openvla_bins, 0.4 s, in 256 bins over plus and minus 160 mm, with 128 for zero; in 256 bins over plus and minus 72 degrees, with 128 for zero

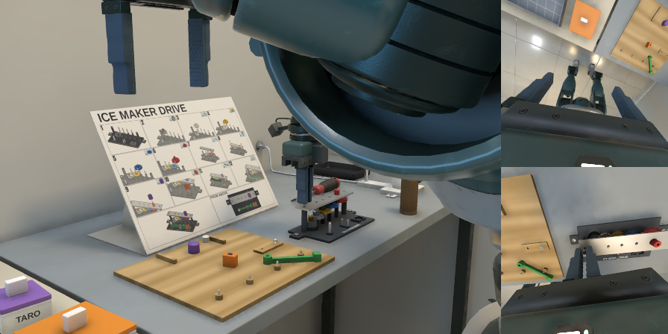R 112 62 1103, 1 98 21, 56 -18 81, 8. L -89 -92 557, 1 98 21, 51 -19 84, 110. Base. Camera 1226, -1 -98 -21

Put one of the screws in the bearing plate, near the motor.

128 133 129 128 125 127 0 128 128 128 128 128 128 255 128 128 128
